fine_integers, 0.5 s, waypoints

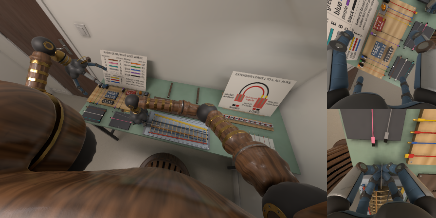R 385 268 848, 0 -2 -100, 74 -67 2, 9, tips 0 -14 177, 15 2 178, 1 15 178, -13 -1 177. L 520 633 1063, 21 -27 -94, -37 -91 18, 195, tips 0 110 179, 110 0 179, 0 -110 179, -110 0 179. Base. Camera 100 22 1635, 48 12 -87, 25 -97 0
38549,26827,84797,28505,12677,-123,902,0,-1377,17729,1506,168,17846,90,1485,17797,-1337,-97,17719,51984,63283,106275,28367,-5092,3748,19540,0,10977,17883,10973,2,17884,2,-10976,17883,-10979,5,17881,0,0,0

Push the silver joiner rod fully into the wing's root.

38633,26177,84845,28494,12668,-154,0,0,-1146,17603,1316,82,17760,-20,1180,17654,-1062,94,17645,51980,63302,106265,28368,-5091,3747,19540,0,10977,17883,10973,2,17884,3,-10976,17883,-10979,5,17881,4,6,0
